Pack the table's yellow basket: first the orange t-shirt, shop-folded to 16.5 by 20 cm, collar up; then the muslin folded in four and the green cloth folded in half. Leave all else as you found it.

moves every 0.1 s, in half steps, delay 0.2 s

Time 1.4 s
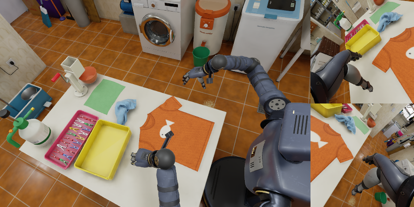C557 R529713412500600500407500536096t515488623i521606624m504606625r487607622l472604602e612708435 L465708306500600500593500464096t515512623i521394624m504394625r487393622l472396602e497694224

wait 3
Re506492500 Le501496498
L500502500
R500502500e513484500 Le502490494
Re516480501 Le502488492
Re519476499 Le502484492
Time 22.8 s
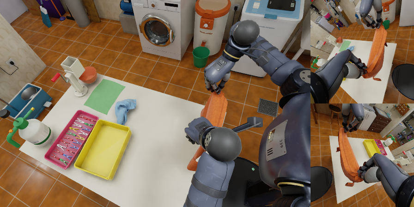C557 R541646353513599495409510460000t514540624i522549625m504550626r488547622l472549609e579643427 L523646305513599495539490409000t514461625i522450625m505449626r488453622l473451609e500635220

R514502494 L514504494
R524506489499500502500 L522506488
R531512486 L529510486
R536518486 L534520485
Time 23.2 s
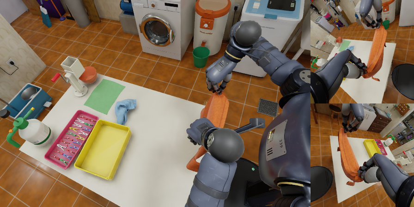C557 R544647352513599495409510460000t514540624i522549625m504550626r488547622l472549609e580643427 L526647304513599495539490409000t514461625i522450625m505449626r488453622l473451609e500635219

R536526486 L534528485
R526534489 L526534489
R514540494 L516540494
R496542501 L498542501
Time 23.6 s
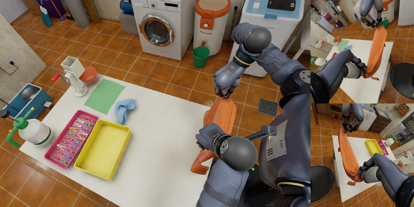C557 R551652349512599495409509460000t514540624i522549625m504550626r488547622l472549609e583645428 L532652301513599495539490409000t514461625i522450625m505449626r488453622l473451609e501637217

R481540509 L481540507
R469536514 L467534511
R462530514501500498500 L460528515501500498500
R460526515499500498500 L460526515
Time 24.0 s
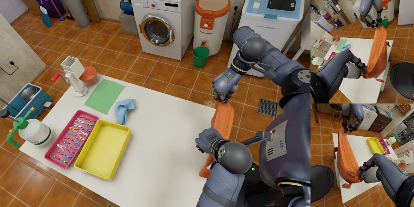C557 R548661350513599495409510460000t514540624i522549625m504550626r488547622l472549609e585651429 L529661302513599494539490409000t514461625i522450625m505449626r488453622l473451609e501642215

R458524514 L460526515499500498500
R460526515499500498500 L460526515
R462528514 L462526516
R464528514 L462528514500498500500e501514496
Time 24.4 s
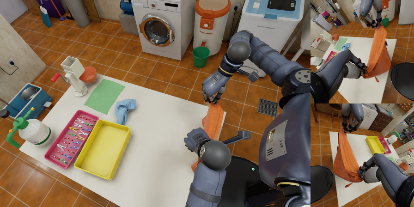C557 R539666353515599494409511459000t514540624i522549625m504550626r488547622l472549609e585656429 L521667305515599494539488409000t514461625i522450625m505449626r488453622l473451609e500648215

R464530514500500500500 L465530512501500498500
R464530514 L465530512499500498500
R462530514501500498500 L464530514
R462530514499500498500 L464530514
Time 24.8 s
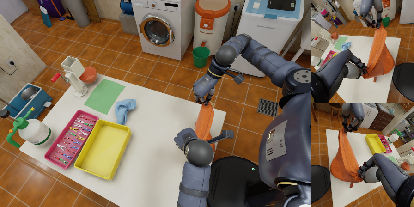C557 R531673357516599494410512459000t514540624i522549625m504550626r488547622l472549609e585661429 L513673308516598493539487409000t514461625i522450625m505449626r488453622l473451609e500651215

R464530514 L462530514501500498500
R466530515 L464532514
R467532513501500498500 L464532514
R465532512 L467530513500500500500
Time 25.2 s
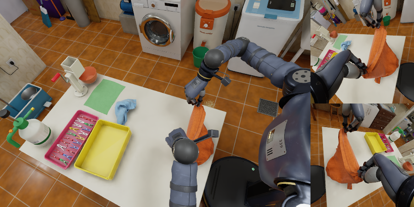C557 R524680360517598493410513459000t514540624i522549625m504550626r488547622l472549609e584664428 L505680312518598493539486409000t514461625i522450625m505449626r488453622l473451609e500655217

R465532512 L465532512499500498500
R464532514498500499500 L465534512
R466532515 L467532513
R467534513 L467532513
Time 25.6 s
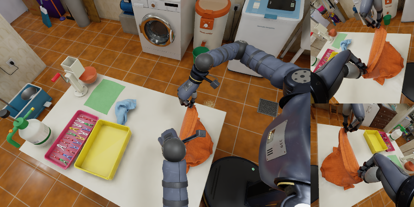C557 R516687363519598493410514459000t514540624i522549625m504550626r488547622l472549609e583668426 L497687315519598492538485409000t514461625i522450625m505449626r488453622l473451609e500659219

R467534511501502498500 L465532512501498498500
R465532510 L465532512
R465532512499500498500 L467534513498500499500
R467534513 L467534513498500499500
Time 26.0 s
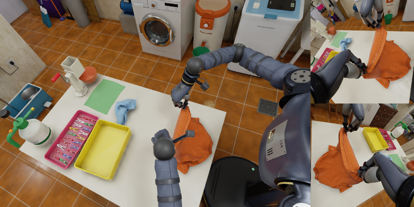C557 R509694365520598492410515459000t514540624i522549625m504550626r488547622l472549609e581671424 L490694317520598492539485409000t514461625i522450625m505449626r488453622l473451609e499663222

R469534514 L467534513
R467534513500500500500 L467534513501500498500
R467534513 L467534513e497508516
R467534513 L467534513
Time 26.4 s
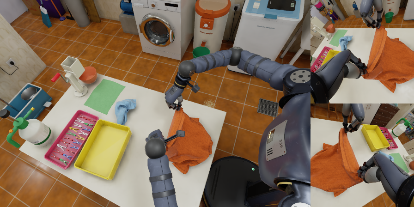C557 R501701368521597492410516459000t514540624i522549625m504550626r488547622l472549609e578674422 L483702320521597491539484409000t514461625i522450625m505449626r488453622l473451609e499666226

R467534513499500498500m501489494 L467532513500500500500
R467534513 L467534511499500498500
R467534511 L467534513
R467534513 L467534513
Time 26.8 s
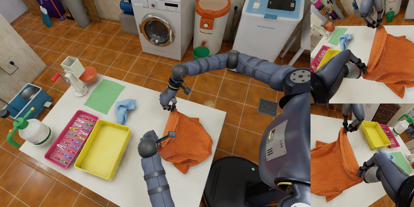C557 R494709371523597491411517458000t514541624i522549625m505550626r488547622l472549609e575676419 L475709323523597491538483409000t514461625i522450625m505449626r488453622l473451609e498668230

R467534513501500498500 L467532513500500500500
R467534513 L467534511
R467534511 L467536511499500498500
R469534512500502500500 L467534513
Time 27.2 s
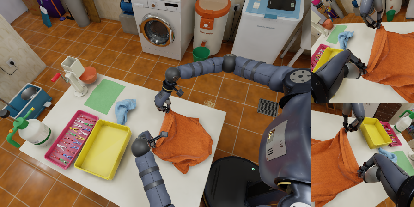C557 R487716374524597491411518458000t514541624i522549625m505551626r488547622l472549609e570678415 L468716326524597491538482409000t514461625i522450625m505449626r488453622l473451609e498671236

R469534514499502498500 L467532513
R467534513 L467532513500500500500
R467534513 L467534513
R465534512500500500500 L467534513
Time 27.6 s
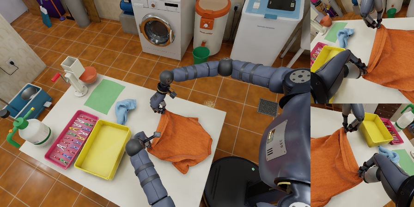C557 R480724377525596490411519459000t514541624i522549625m505551626r488547622l472549609e565680410 L461724329525596490537481409000t514461625i522450625m505449626r488453622l473451609e498673243

R465532512 L467532513501498498500
R465530512501500498500 L464530514499498498500
R464530514 L464530514498500499500
R467526513500500500500 L467528513
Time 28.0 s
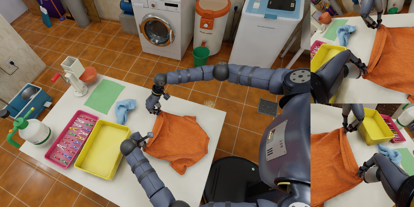C557 R472731379526596490411520459000t514541624i522549625m505551626r488547622l472549609e559680403 L454731331527596490538480410000t514461625i522450625m505449626r488453622l473451609e498675253

R472524510500500500500 L472524510500500500500
R479518506 L479516508
R486510504500500500500 L486510504
R493504502 L493504502
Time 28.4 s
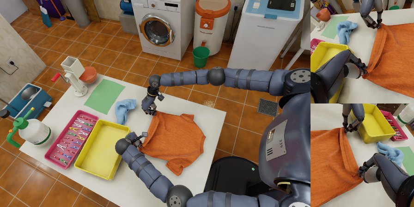C557 R466736382527596489411520458000t514541624i522549625m505551626r488547622l472549609e552678395 L448736334527596490537479410000t514461625i522450625m505449626r488453622l473451609e499675264

hold
hold
hold
hold
hold
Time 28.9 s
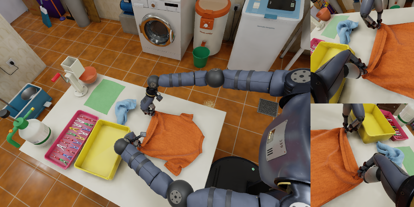C557 R465737382527596489411520458000t514541624i522549625m505551626r488547622l472549609e551678393 L447737334527596490538480410000t514461625i522450625m505449626r488453622l473451609e500675266

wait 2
R499500502t505532483i497482491m500490494r500501500l500501500 L498500499t505463481i496520490m500509495r500499500l499499500
R498500506501500498500t503517492i498495497m499501498r499508501l497508501 L496500501t503480491i498504498m499498498r499490501l497491501
R496498507t501491500i500516502m498514500r499518501l498522501 L494498500t502506498i500486500m499486500r499479501l498482502
R494498506t501476501i500526500m498524500r499527500l500524500 L492498498t501522499i500477500m499474501r500474501l500476500
R496496507501500502500t502473501i500525499m499522499r500519499 L493496496t502528500i499475499m500478500r501483500l501482499
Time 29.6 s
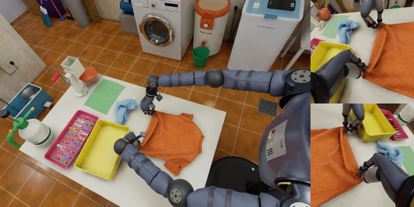C557 R465737383528596490412521458000t513541623i521553626m505556625r487555623l470558610e550677392 L446737334527596490537480410000t513458624i522446626m504444625r487444623l470442610e500674267

R498494506t500481501m500514500r501509499l501509499 L495494496501500502500t500520500r501492499l501490499
R500492506501500504500t500494500i500506500r501505499l502506499 L495492496501500504500t500507500i499493499m500497499r500494499l500494499
R500488508503500505500m500501500 L495490494503500505500i500499500l501495499
R502482509504500507500i500499500 L495482494504500507500i500501500
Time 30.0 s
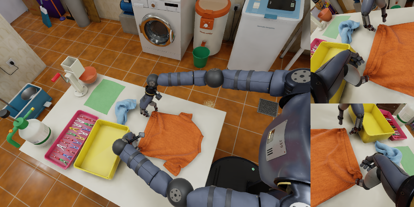C557 R464736384526596490411519458046t515516625i521578625m504577625r487574622l471576609e550676393 L444736333525596490538481409046t515484624i521422625m504423625r488426622l471424610e500674266

R502474507505500512500l500501500 L496474493505500512500
R507466511506502516500r500501500e537502551 L500466487504500516500e489492438
R512460510506502516500 L503460484506500516500
R516460509506500516500 L505458483507500517500
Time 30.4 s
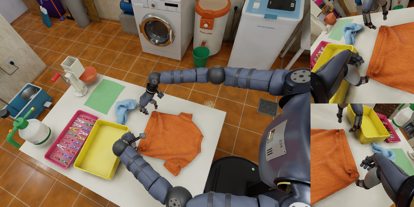C557 R464730387517598494410513460045t515517625i521577625m504577625r487577621l472579609e556677401 L443731332517598493539487409045t515484624i521423625m504423625r487423622l472420609e498673257

R519462508506500516500 L508464481507500517500
R519468508507500517500 L510470482507500517500
R516476503506500516500 L510478486506500514500
R510488501503500511500 L509488492503500509500
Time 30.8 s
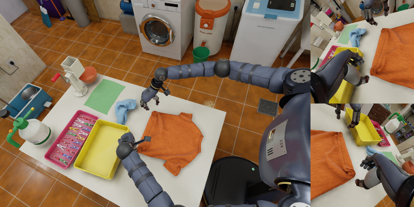C557 R467722389505600499408504460045t515517625i521577625m504577625r487577621l472579609e565678410 L444723328504600498540497409045t515483624i521423625m504423625r487423622l472420609e497672243

hold
hold
hold
R509500498501498498500t500505500i500496500m500496500r500496500l500495500 L506498494500504500500t500496500i500504500m500504500r500505500l500506500
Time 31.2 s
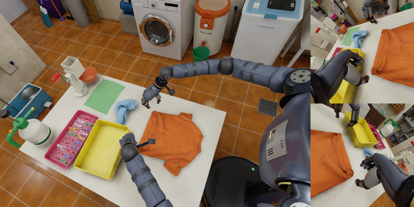C557 R468721389500600500408500460045t515517625i521577625m504577625r487577621l472579609e568678412 L445721327500600500540500409045t515483624i521423625m504423625r487423622l472420609e498672239

R521500498500496500500t500513500i500489500m500488500r500488500l500488500 L516498488500506500500t500488500i500511500m500511500r500513500l500513500
R535500496500496500500i500489500r500488500l500488500 L527498479500510500500t500488500i500511500m500511500r500513499l500513500
R544500494498494499500t500511500i500489500m500489500r500489500l500490500 L539500474500514500500t500489500i500511500m500511500r500507499l500506500
R552500495498492499500t500508498i500496499m500498499r500495500 L545502468501518498500t500498500i500501500m500501500r500504500l500504500
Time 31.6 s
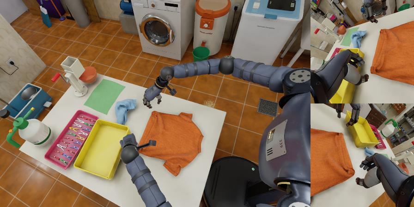C557 R472721388500600500409500458026t515527625i521568625m504567625r487568622l472569609e571679415 L448721325500600500536500407027t515474624i521432625m504432625r487433622l472431609e498673236

R558502495500492500500t500502500i500498500m500498500 L550502467501520498500t501488496i500507498m500503499r500503500l500503500
R561502493501492498500t500506498i500497499m500498499r500499500 L552502466500522500500t500497500i500503500m500503500
R559502493501492498500t501515495i499491498m501495499r500499500 L553502464500522500500t500492498i500505499m500503499e515498452
R559504493500492500500t500501500i499500500m501500500 L552504466501522498500t499504502i500499501m500501501e514496454
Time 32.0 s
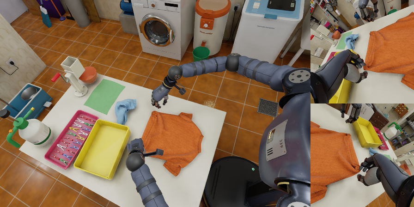C557 R484722387500600500412500453015t515533624i521563625m504563625r487563622l472564609e581681420 L458722318500600500522500403012t516465622i521439624m504437625r487438622l472436609e501674226

R559506491498492499500t501507498i500497499m500498500e547496525 L554506466501522498500t500496499i500502499m500501499
R557506490498492499500t499491503i501503502m500500501 L555506469501524498500t501486495i500507498m500504499
R557506490500490500500t500501500i500499500 L555504471500524500500t500499500i500501500m500501500
R556508488500490500500t499492502i500502501 L557508471498522499500t501495499i500502500m500502500
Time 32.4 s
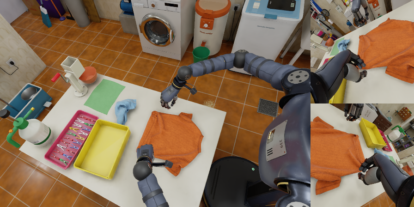C557 R497723385500600500415500448004t516540622i521559624m504561625r487562622l472564609e591680425 L470722311500600501506501400005t516461622i521442624m504440624r487438621l472436609e504674216

R556510488501492498500 L556510473499522498500t499511504i500495502m500498501
R554516487499492498500 L554516474501524498500
R550522486498490499500 L553522476500524500500
R546528487500490500500 L551528478500522500500
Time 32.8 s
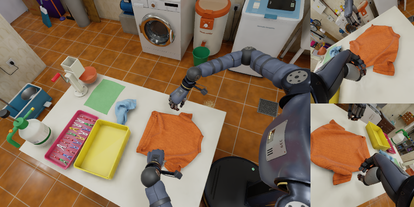C557 R509725382501600500418501442012t515533624i521560625m504561625r487562622l472564609e600680428 L482725305500600500488500401010t515464624i521440625m504440625r487438621l472436609e508675209

R543536488500492500500 L546534478501520498500
R536544490500494500500 L538544484501514498500
R528550492 L528552490500510500500
R516552496 L517552493e507510498
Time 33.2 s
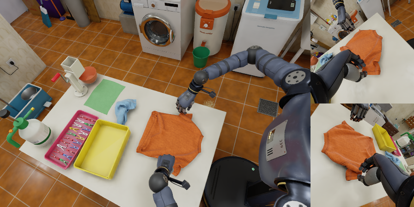C557 R518732379500600500422500438013t515533624i521561625m504561625r487562622l472564609e608681429 L492732300501600500474501403013t515467625i521439625m504439625r487438621l472436609e512677205

R507548498 L507548496
R501538498 L502536499
R500526500 L502526501
R500512500 L500512500
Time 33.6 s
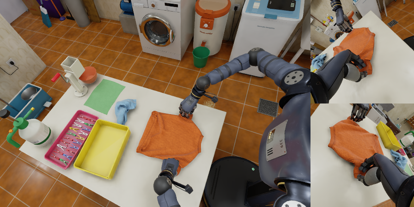C557 R520743379500600500422500437013t515533624i521561625m504561625r487562622l472564609e609684427 L494742299500600500472500404013t515467625i521439625m504439625r487438621l472436609e513680205

hold
hold
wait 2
R502502501500498500500i500501501 L501502498
R503502503500496500500t501500501
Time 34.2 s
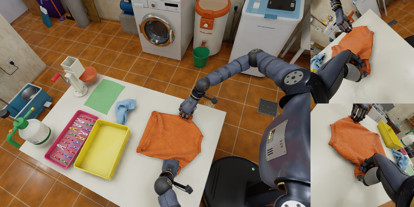C557 R520744379500600500422500437013t515533624i521560625m504561625r487562622l472564609e609684427 L494744299500600500472500404013t515467625i521439625m504439625r487438621l472436609e513681205

R505502506501496498500 L501502496
R508504509501494498500i500501500 L502502492500502500500
R509504511500490500500 L503502490
R511502512500488500500 L503504489t501501500
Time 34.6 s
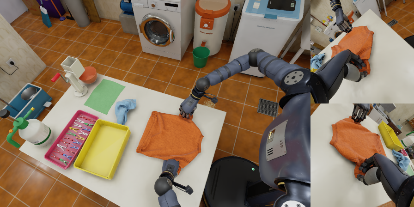C557 R521744379500600500424500435012t515534625i521562626m504561625r487562622l472564609e610684427 L494744299500600500472500404013t515467625i521439625m504439625r487438621l472436609e514680205

R512502514501488498500t500498500 L503504489498502499500
R512504514501488498500 L503504489
R510502514500488500500 L504504487500502500500
R511502512500488500500t499498500i500499500 L504504487
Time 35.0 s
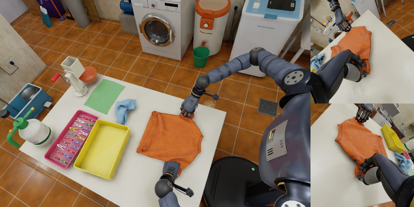C557 R523744382500600500430500428013t516534624i521562626m504561625r487562622l472564609e611682428 L495744296500600500471500404013t515467624i521439625m504439625r487438621l472436609e515680203

R510504514500488500500t499498500 L504504487t500501500i500501500
R510504514500488500500 L504504487498502499500
R512502514501488498500 L504504487
R512504514501486498500t500498500 L503504489500502500500m500500501
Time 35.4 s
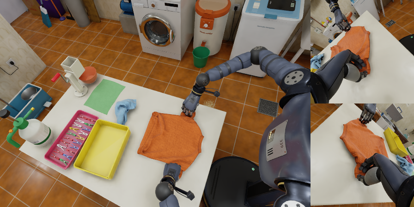C557 R525744384500600500437500422013t515533624i521561626m504561625r487562622l472564609e612681429 L496744294500600500470500405013t515467624i521439625m504439625r487438621l472436609e516679201

R510504514500486500500 L503504489500502500500
R511502512500488500500i501499499 L504504487
R513502512501488498500 L504504487498502499500
R510504514501488498500t500499501 L504504487
